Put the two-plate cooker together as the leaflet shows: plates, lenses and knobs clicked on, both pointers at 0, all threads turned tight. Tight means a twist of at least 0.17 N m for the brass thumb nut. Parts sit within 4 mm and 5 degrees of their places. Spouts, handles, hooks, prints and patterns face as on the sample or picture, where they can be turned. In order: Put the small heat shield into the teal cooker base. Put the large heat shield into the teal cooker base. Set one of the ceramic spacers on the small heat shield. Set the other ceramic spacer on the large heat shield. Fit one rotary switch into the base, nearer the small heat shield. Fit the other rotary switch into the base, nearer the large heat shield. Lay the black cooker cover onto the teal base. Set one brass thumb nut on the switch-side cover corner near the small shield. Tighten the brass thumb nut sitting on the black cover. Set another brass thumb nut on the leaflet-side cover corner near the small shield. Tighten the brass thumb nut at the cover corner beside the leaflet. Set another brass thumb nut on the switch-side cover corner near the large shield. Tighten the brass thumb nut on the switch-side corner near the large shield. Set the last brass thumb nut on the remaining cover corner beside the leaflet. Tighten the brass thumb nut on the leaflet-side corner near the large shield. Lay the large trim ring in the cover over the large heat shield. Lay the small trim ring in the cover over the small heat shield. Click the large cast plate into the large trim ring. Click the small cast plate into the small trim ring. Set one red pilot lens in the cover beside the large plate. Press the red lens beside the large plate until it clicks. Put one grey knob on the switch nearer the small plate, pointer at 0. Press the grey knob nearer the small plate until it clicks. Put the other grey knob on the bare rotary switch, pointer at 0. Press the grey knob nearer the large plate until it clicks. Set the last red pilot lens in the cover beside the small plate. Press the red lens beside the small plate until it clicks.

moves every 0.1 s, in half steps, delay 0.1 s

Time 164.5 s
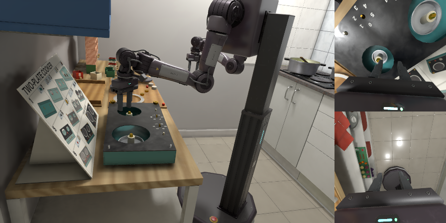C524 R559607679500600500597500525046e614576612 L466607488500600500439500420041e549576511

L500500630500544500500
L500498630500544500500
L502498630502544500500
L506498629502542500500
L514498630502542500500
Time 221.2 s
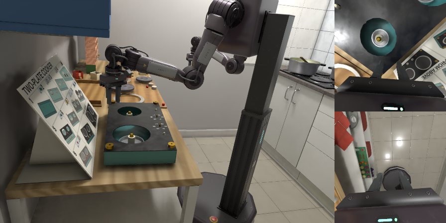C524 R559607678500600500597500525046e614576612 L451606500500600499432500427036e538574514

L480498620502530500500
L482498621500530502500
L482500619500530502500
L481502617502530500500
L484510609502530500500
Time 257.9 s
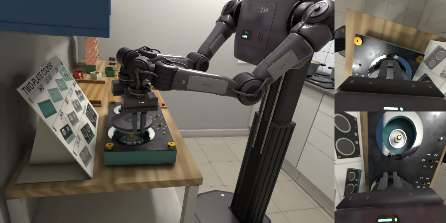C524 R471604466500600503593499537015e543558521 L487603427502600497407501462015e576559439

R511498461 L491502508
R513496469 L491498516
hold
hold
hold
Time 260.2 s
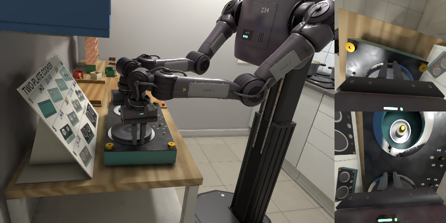C524 R471612463500600503593498537015e542557518 L487611424502600497407501462015e576559437

R513498469 L483500538
R512500467 L483504538
R512506467 L483508538
R512508467 L483512538
hold
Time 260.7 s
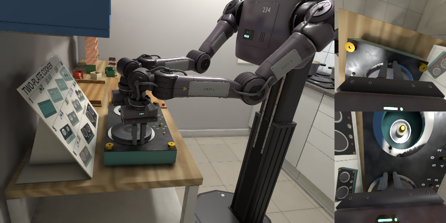C524 R471612463499600504593499536015e542556518 L487611424502600496408500462015e575558436

hold
hold
R512510467 L483512538
R513516469 L483516538
R514516469 L483520538
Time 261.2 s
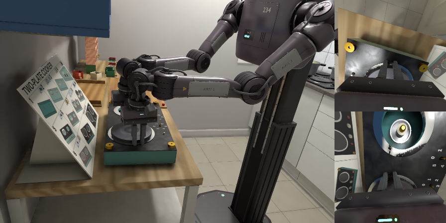C524 R471612463500600504593499537015e541555518 L487612424502600497408501462015e575557436

hold
hold
R508510480 L488510525
R504504491 L492500514
R500500502 L498496502
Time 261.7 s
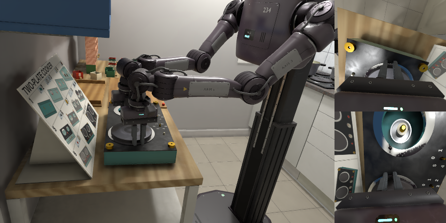C524 R471612463500600502593499537015e542556518 L487612424502600498407501463015e575558437

R496496511 L501490494
R497486515 L504480491
R502474512 L509472496
R505464507 L510466500
R505466505 L506466501
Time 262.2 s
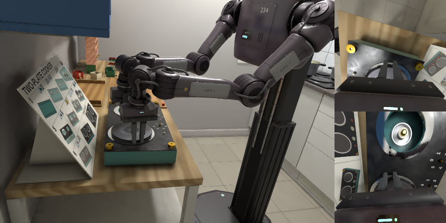C524 R470609464500600500593500537015e543558519 L487608422500600500407500463015e576559437

R502480502 L502480500
L502494500
R500498502 L502500500
hold
hold
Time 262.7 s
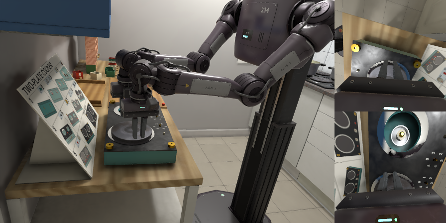C524 R470605465500600500593500537015e543557519 L487604422500600500407500463015e576559438

B500497495
B501491485
R501500504 B502484474
B502478464
B502472455
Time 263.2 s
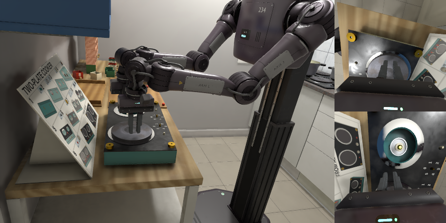C524 R466605477500600501595500532015e542558526 L481604433500600501405500468015e572559443

B502467446
B502463439
B502459433
B502457428
B502455425
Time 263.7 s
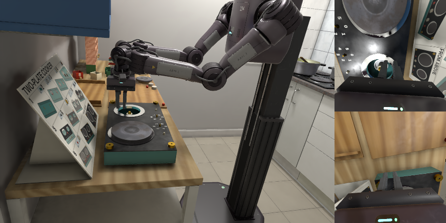C524 R456605532500600500600500510015e541558560 L461604486500600500400500491015e553559472

B501453423
B501452422
B502454423
B502455426
B502458430
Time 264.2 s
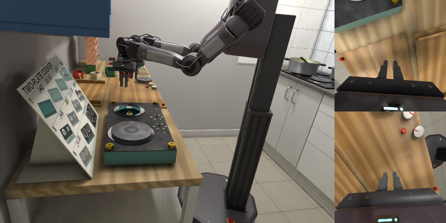C524 R463605604500600500598500480015e552558605 L454604559500600500402500520015e538559518

B502461435
B502465441
B501469450
B501475458
B502481468
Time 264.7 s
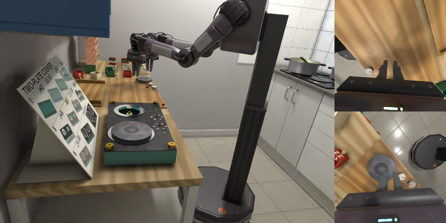C524 R482606655500600500591499458015e570558638 L463604613500600500409500542015e536559556

B502487478
B501493489
hold
hold
hold
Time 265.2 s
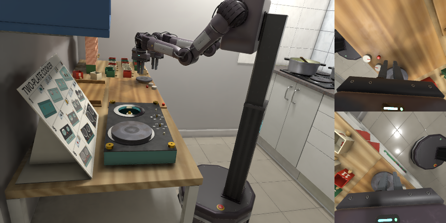C524 R488605667500600500588500453015e577557647 L467604626500600500412500547015e537559568

hold
hold
hold
hold
hold
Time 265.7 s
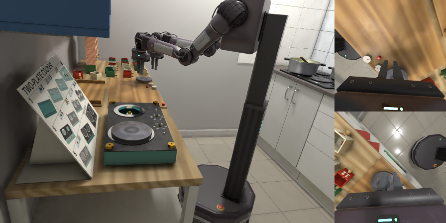C524 R489605667500600500588500453015e577557647 L467604626500600500412500547015e536559568

hold
hold
R504496499e492502501 L504496499e493502505
Re492512501 Le493512507
Re491520504 Le493520507
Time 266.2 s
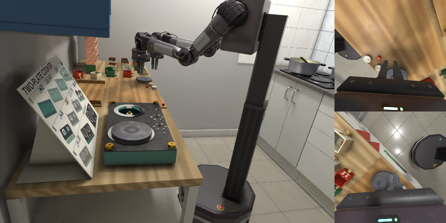C524 R489605666500600500588500453015e577558647 L467604626500600500412500547015e537559568

Re491522504 Le493522507
R502498500e490522502 Le492522510
Re490518502 L502498500e491518508
Re490514502 Le493514505
R502498500
